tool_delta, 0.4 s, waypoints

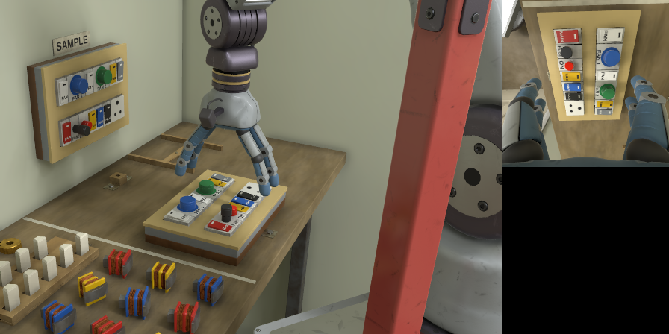R -19 392 861, 0 100 1, -93 -1 37, 126, tips 18 -74 147, 18 76 146, -18 74 146, -18 -76 146. Base. Camera 1265, 2 40 92, 100 -5 0

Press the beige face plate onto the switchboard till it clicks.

R499470435t500499500i500499500m500500500r500501500 B500500501
